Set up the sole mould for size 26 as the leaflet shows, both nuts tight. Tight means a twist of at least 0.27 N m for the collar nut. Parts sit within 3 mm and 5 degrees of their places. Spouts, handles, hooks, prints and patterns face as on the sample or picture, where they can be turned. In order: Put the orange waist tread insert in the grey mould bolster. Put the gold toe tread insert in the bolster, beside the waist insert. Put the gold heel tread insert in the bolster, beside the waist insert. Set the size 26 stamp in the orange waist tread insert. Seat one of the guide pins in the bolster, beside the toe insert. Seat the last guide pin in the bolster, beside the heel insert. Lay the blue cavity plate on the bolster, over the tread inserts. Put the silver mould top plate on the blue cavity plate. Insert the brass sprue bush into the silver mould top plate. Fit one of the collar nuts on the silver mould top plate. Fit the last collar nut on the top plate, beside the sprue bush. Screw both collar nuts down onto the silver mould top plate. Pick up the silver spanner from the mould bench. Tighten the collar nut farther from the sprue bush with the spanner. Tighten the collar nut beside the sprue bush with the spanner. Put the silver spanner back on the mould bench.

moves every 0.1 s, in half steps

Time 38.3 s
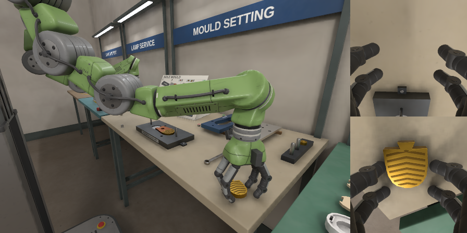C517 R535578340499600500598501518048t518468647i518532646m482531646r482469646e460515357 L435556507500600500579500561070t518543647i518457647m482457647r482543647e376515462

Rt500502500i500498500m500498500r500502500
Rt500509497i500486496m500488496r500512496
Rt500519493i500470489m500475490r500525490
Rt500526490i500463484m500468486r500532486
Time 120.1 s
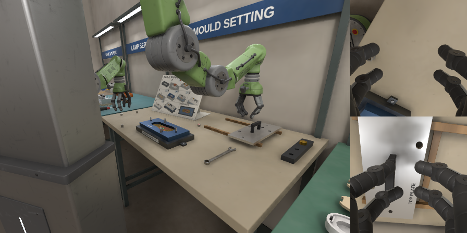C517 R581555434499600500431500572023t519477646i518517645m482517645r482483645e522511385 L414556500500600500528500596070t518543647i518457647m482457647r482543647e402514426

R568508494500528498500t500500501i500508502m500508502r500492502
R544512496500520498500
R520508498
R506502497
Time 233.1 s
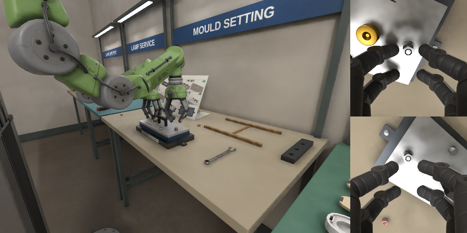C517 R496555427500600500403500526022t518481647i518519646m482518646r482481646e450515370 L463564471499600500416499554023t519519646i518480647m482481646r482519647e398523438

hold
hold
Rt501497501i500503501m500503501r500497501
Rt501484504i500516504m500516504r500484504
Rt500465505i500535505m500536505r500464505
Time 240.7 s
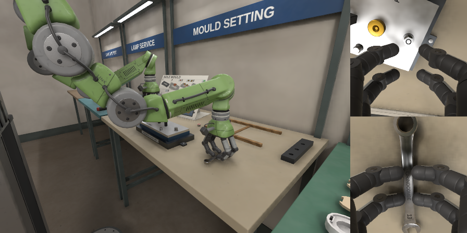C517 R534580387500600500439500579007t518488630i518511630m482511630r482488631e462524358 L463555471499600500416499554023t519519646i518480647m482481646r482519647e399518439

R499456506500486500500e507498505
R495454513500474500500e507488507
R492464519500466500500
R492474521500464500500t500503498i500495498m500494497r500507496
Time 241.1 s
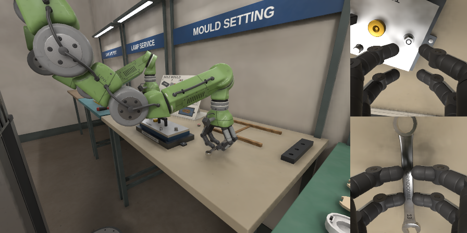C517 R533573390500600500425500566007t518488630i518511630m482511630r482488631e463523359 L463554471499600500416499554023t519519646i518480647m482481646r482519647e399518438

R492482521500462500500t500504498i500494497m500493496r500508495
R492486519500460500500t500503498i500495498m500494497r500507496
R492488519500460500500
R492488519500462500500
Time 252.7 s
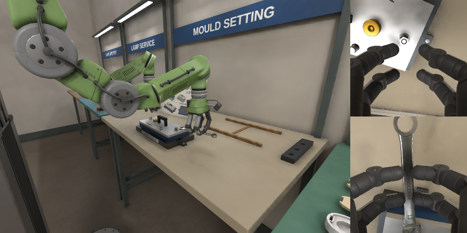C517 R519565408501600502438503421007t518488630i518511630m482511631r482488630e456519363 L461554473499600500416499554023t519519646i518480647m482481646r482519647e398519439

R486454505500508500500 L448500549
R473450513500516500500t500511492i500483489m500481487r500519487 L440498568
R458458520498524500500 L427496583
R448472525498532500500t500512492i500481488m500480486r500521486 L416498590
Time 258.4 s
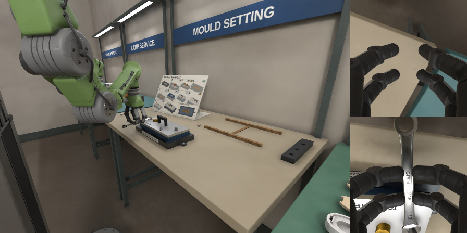C517 R445567448496600503428495569007t518488630i518511630m482511631r482488630e435527374 L371556525500600500416500554023t519519646i518480647m482481646r482519647e371516451

R502498502
Ri500478484m500476481r500523485
hold
hold
R502498500
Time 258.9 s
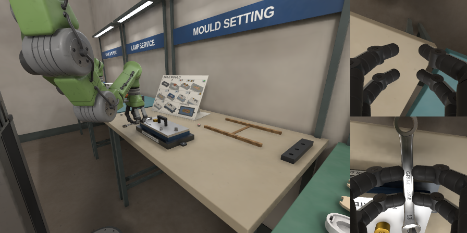C517 R445567449496600503428495569007t518488630i518511630m482511631r482488630e435527374 L371556525500600500416500554023t519519646i518480647m482481646r482519647e371516451

R502498502
R502498504
R502500502
R502500500
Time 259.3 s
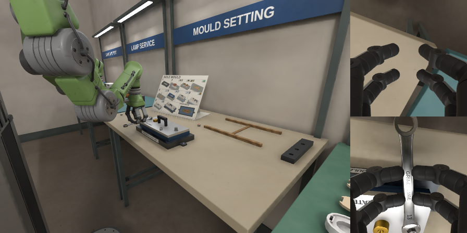C517 R446567450496600503428495569007t518488630i518511630m482511631r482488630e436527375 L371556525500600500416500554023t519519646i518480647m482481646r482519647e371516451

hold
hold
R500498500
R502498502
hold
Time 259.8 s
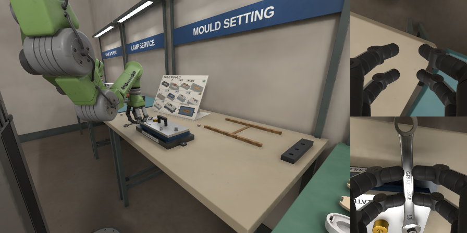C517 R446567450496600503427495569007t518488630i518511630m482511631r482488630e436527375 L371556525500600500416500554023t519519646i518480647m482481646r482519647e371516451

R502498500
hold
hold
hold
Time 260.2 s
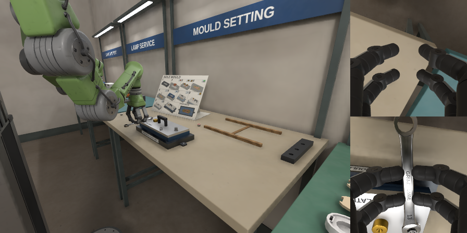C517 R446567451496600503427495569007t518488630i518511630m482511631r482488630e436527376 L371556525500600500416500554023t519519646i518480647m482481646r482519647e371516451

R496498502500508500500
R493498507500516500500
R489498509502522500500
R485498513502528500500
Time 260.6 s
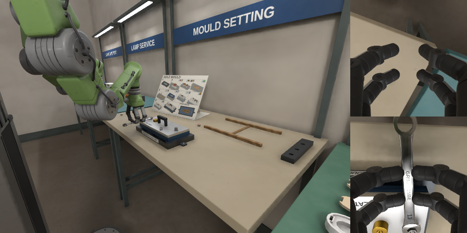C517 R445567453497600504436495576007t518488630i518511630m482511631r482488630e436526377 L371556525500600500416500554023t519519646i518480647m482481646r482519647e371516451

R484498518500532500500
R484498520500536500500
R486498521502536500500
R488498523502536500500
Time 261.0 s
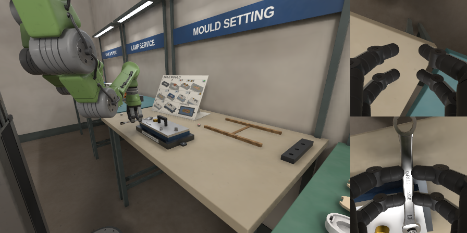C517 R442567457498600505457495590007t518488630i518511630m482511631r482488630e435525380 L371556525500600500416500554023t519519646i518480647m482481646r482519647e371516451

R488498523500536500500
R490496523500536502500
R494498523500532502500
R496498520502530500500
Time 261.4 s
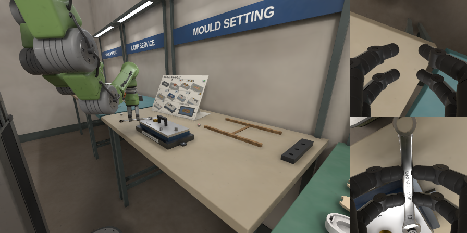C517 R440567462498600505479495598007t518488630i518511630m482511631r482488630e434524384 L371556525500600500416500554023t519519646i518480647m482481646r482519647e371516451

R496498518502526498500
R498498516502522500500
R499498512500518500500
R501496510500514500500
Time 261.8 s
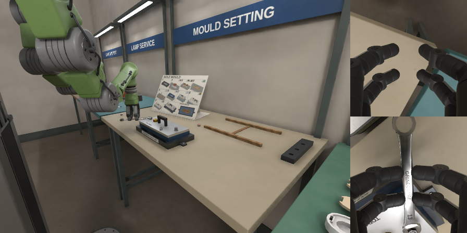C517 R439567465500600505493495600007t518488630i518511630m482511631r482488631e434523387 L371556525500600500416500554023t519519646i518480647m482481646r482519647e371516451

R501498506m500476480r500523485
R500498502502504500500
hold
hold
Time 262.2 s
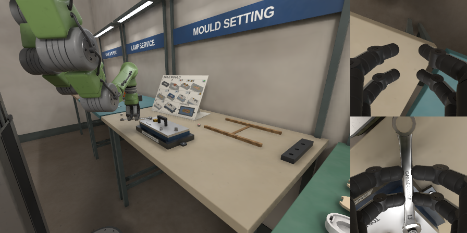C517 R439567465500600505495495600007t518488630i518511630m482511631r482488630e434522387 L371556525500600500416500554023t519519646i518480647m482481646r482519647e371516451

R501498494500494500500
R503498490500486500500
R503498488500484500500
R503498488500488500500
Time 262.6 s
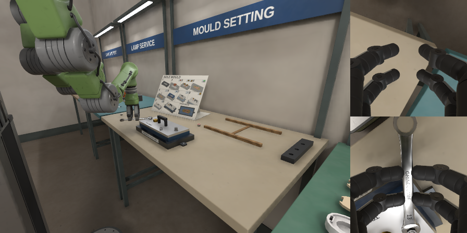C517 R439567464499600505487495599007t518488630i518511630m482511631r482488630e434523386 L371557525500600500416500554023t519519646i518480647m482481646r482519647e371516451

R501498490500492500500
R499498492500494500500
R495498492
R493498495
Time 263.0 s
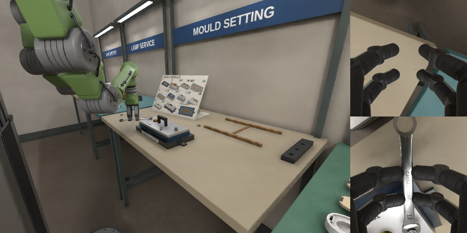C517 R439567463499600505483495598007t518488630i518511630m482511631r482488630e434523385 L371556525500600500416500554023t519519646i518480647m482481646r482519647e371516451

R491498493
R491498493
R487498491
R485498489
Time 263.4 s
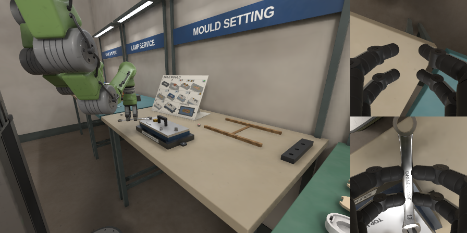C517 R437567462499600505483495598007t518488630i518511630m482511631r482488630e433524384 L371556525500600500416500554023t519519646i518480647m482481646r482519647e371516451

R483500488
R483498490
R487498493
hold
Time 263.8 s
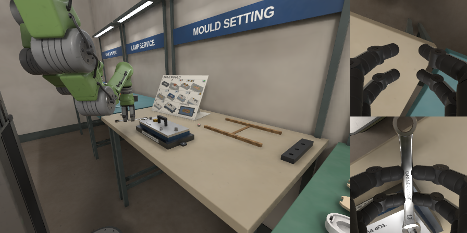C517 R434567460499600505483495598007t518488630i518511630m482511631r482488630e432524383 L371556525500600500416500554023t519519646i518480647m482481646r482519647e371516451

hold
hold
R500484496
R502466496
R513450489
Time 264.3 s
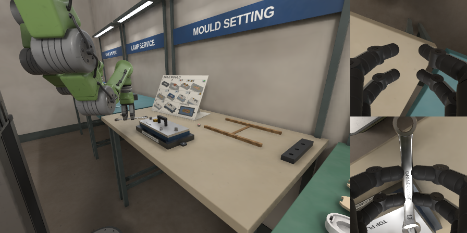C517 R434564460499600505483495598007t518488630i518511630m482511631r482488630e432524383 L371556525500600500416500554023t519519646i518480647m482481646r482519647e371516451

R528444477500496500500
R549454461500492500500
R568470449498490500500
R579486440498490498500
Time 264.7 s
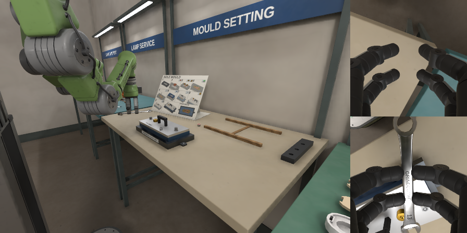C517 R443555454499600505479495598007t518488630i518511630m482511631r482488631e435523380 L371557525501600500416501554023t519519646i518480647m482481646r482519647e371516451

R583494438498490498500
R583500438498490498500
R581502438498488498500
R581502438498488498500
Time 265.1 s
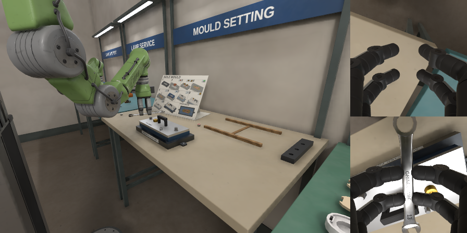C517 R460554441499600505472495596007t518488630i518511630m482511631r482488630e439523371 L371556525500600500416500554023t519519646i518480647m482481646r482519647e371516451

R581502438498490498500
R583502438498490498500
R583502438498488498500
R583506440498488498500
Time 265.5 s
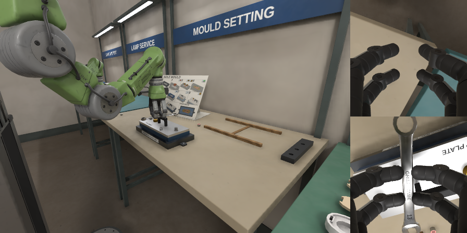C517 R477555429499600504464496593007t518488630i518511630m482511631r482488630e442522365 L371556525501600500416500554023t519519646i518480647m482481646r482519647e371516451

R579510440498490498500
R579516440498490498500
R579522440498490498500i500478486m500476479r500523486
R579524440498490498500
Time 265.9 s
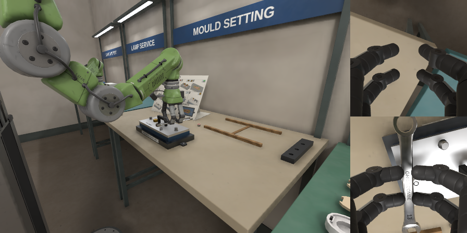C517 R494558417498600502457497590007t518488630i518511630m482511631r482488631e446522362 L371556525501600500416500554023t519519646i518480647m482481646r482519647e371516451

R579524440498490498500
R577524441498490498500
R577522443500490498500
R577522443500490498500
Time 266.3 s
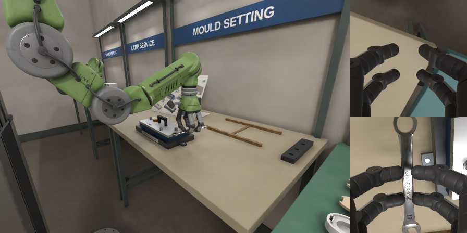C517 R510564405498600501450498587007t518488630i518511630m482511631r482488631e451523360 L371556525500600500416500554023t519519646i518480647m482481646r482519647e371516451

R579524440498490496500
R577526441498488496500
R575528445500490498500
R566534452500492498500
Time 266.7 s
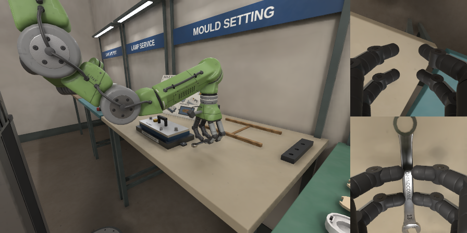C517 R526569393499600501444499583007t518488630i518511630m482511631r482488631e459522359 L371556525500600500416500554023t519519646i518480647m482481646r482519647e371516451

R552540459500492498500
R532540473
R515534489
R502520498
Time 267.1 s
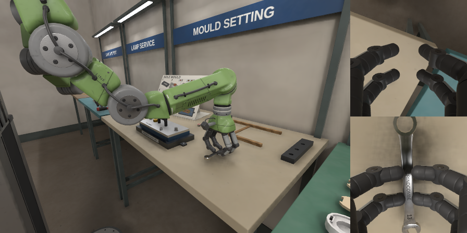C517 R534578387499600501441499580007t518488630i518511630m482511631r482488631e463522358 L372556525500600500416500554023t519519646i518480647m482481646r482519647e371516451

R498506500
R498500498500500498500
hold
R498500498
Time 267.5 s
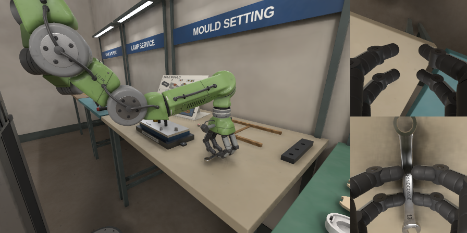C517 R534579387500600500441500581007t518488630i518511630m482511631r482488631e463523358 L371556525500600500416500554023t519519646i518480647m482481646r482519647e371516451

R498510500500500498500
R498520500
R498516500
hold
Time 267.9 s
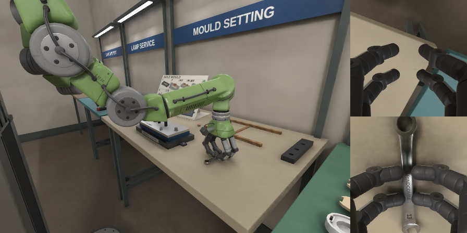C517 R534581387500600500441500580007t518488630i518511630m482511631r482488631e463523358 L371556525500600500416500554023t519519646i518480647m482481646r482519647e371516451

R498502498
hold
Rt500511493i500483491m500481485r500518490
Rt500504497i500494497m500493495r500507497
Rt500499500i500500501m500501500r500500501
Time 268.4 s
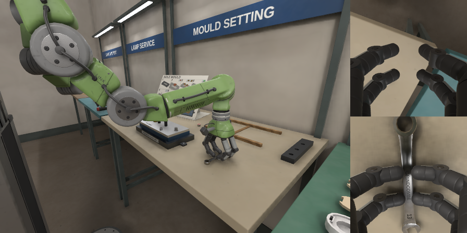C517 R534582387500600500441500580007t518488630i518511630m482511631r482488631e463523358 L371556525500600500416500554023t519519646i518480647m482481646r482519647e371516451

Rt500498500i500501500r500499500
Rt500498500i500502500m500502500r500498500
Rt500497500i500503500m500503500r500497500
Rt500495500i500507500m500507500r500494500
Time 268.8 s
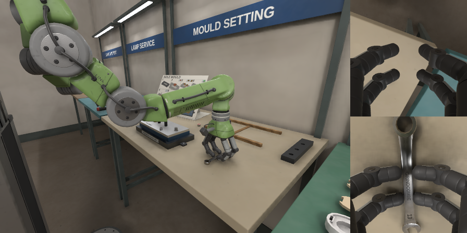C517 R534582387500600500441500580011t518485630i518513630m482513631r482486631e462523358 L371556525500600500416500554023t519519646i518480647m482481646r482519647e371516451

Rm500507499r500494499
Rr500496499
Rm500502500
hold
hold
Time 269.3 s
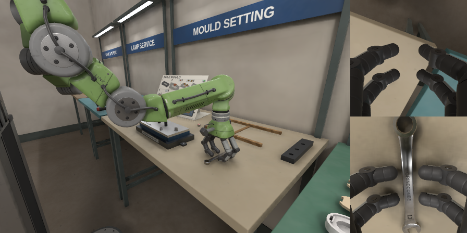C517 R534582387500600500441500581021t518481630i518518630m482520631r482481630e462524358 L371556525500600500416500554023t519519646i518480647m482481646r482519647e371516451

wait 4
R498500500
hold
hold
hold
R500478498
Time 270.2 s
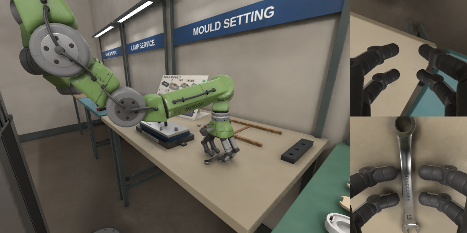C517 R534582387500600500441500581021t518481630i518518630m482520631r482481630e462524358 L371556525500600500416500554023t519519646i518480647m482481646r482519647e371516451

R500454498
R500434498
R498432498
R498438498
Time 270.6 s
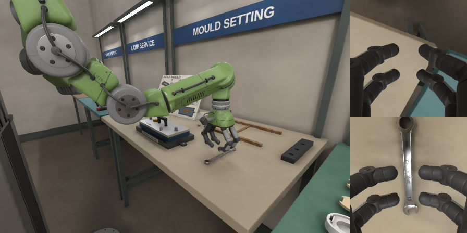C517 R534571387501600500441500581021t518481630i518519630m482519631r482481630e463521358 L371556525500600500416500554023t519519646i518480647m482481646r482519647e371516451

R500454498
R500476498
hold
hold
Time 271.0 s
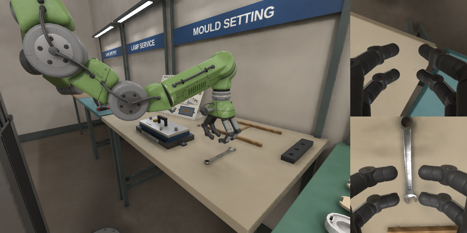C517 R534564387501600500441500581021t518481630i518519630m482519631r482481630e464520359 L371556525500600500416500554023t519519646i518480647m482481646r482519647e371516451

hold
R498498498
hold
hold
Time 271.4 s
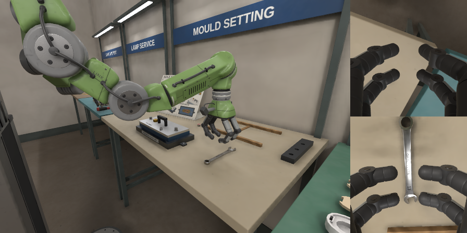C517 R534564387500600500441500581021t518481630i518519630m482519631r482481630e464520359 L371556525500600500416500554023t519519646i518480647m482481646r482519647e371516451

hold
hold
hold
hold
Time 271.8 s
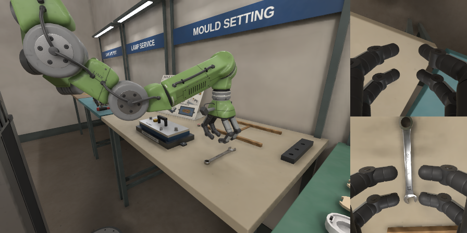C517 R534564387500600500441500581021t518481630i518519630m482519631r482481630e464520359 L371556525500600500416500554023t519519646i518480647m482481646r482519647e371516451

done
